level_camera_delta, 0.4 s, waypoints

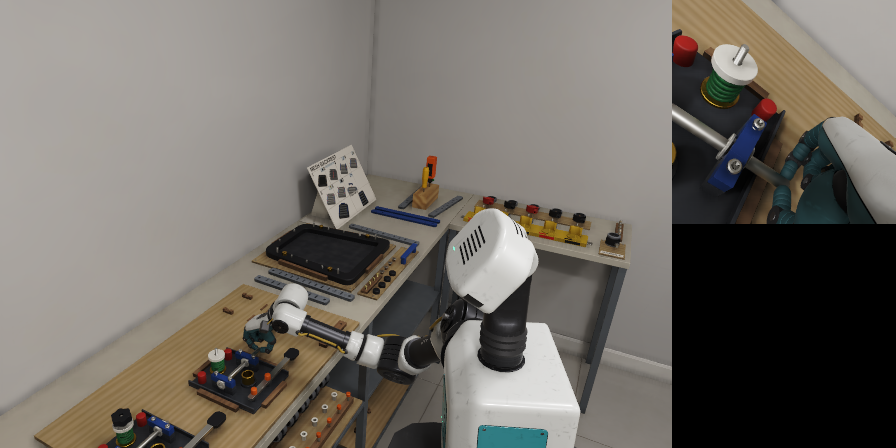R -199 941 1178, 0 100 0, -89 0 47, 0, tips 18 35 106, 19 56 108, 6 44 64, -10 41 57, -22 41 52. Base. Camera 1773, 1 42 91, 100 -2 0

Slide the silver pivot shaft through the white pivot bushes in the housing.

R497500491t500505498i501495497m500501499r500501499l500501499 B500500500
